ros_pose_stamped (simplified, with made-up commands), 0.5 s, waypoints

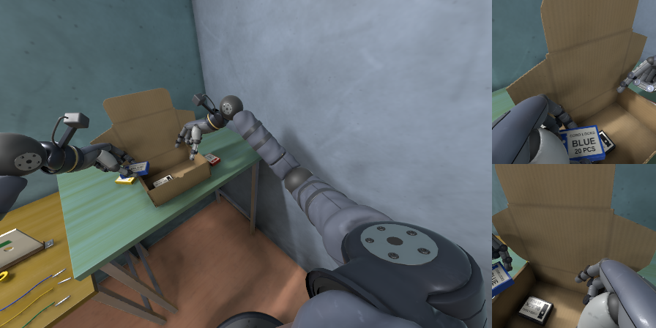R 630 -126 111, -13 63 -77, 98 21 0, 60, tips 15 -4 124, 15 98 126, 6 43 74, -10 40 66, -21 40 59. L 607 31 123, -6 -53 -85, -100 9 1, 28, tips 15 -16 124, 15 -73 125, 6 -44 63, -10 -41 57, -22 -41 52. Base. Camera 121 -47 445, 64 -42 -65, -55 -83 0
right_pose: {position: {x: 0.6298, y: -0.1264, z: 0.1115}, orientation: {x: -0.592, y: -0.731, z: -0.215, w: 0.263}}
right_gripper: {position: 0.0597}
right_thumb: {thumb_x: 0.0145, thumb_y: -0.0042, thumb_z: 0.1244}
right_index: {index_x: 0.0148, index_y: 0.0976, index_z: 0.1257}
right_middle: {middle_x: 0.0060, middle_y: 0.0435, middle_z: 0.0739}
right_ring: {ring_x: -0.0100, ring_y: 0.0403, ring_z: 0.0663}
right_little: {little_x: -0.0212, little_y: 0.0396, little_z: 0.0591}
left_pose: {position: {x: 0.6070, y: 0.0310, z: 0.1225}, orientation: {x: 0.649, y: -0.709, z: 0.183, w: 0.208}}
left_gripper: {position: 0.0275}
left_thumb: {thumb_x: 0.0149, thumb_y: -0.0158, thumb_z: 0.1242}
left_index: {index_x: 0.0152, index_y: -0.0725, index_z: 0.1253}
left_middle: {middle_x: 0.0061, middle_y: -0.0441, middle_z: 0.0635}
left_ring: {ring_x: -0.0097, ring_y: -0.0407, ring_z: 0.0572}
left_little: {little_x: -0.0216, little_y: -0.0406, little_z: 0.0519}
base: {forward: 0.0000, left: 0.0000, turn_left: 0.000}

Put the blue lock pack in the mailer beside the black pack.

right_pose: {position: {x: 0.6516, y: -0.2306, z: 0.0815}, orientation: {x: -0.554, y: -0.759, z: -0.199, w: 0.279}}
right_gripper: {position: 0.0590}
right_thumb: {thumb_x: 0.0146, thumb_y: -0.0041, thumb_z: 0.1245}
right_index: {index_x: 0.0148, index_y: 0.0975, index_z: 0.1257}
right_middle: {middle_x: 0.0060, middle_y: 0.0433, middle_z: 0.0738}
right_ring: {ring_x: -0.0101, ring_y: 0.0403, ring_z: 0.0660}
right_little: {little_x: -0.0209, little_y: 0.0396, little_z: 0.0592}
left_pose: {position: {x: 0.6321, y: -0.0811, z: 0.1133}, orientation: {x: 0.688, y: -0.671, z: 0.198, w: 0.195}}
left_gripper: {position: 0.0126}
left_thumb: {thumb_x: 0.0153, thumb_y: -0.0280, thumb_z: 0.1224}
left_index: {index_x: 0.0165, index_y: -0.0602, index_z: 0.1228}
left_middle: {middle_x: 0.0061, middle_y: -0.0446, middle_z: 0.0629}
left_ring: {ring_x: -0.0102, ring_y: -0.0424, ring_z: 0.0560}
left_little: {little_x: -0.0216, little_y: -0.0419, little_z: 0.0504}
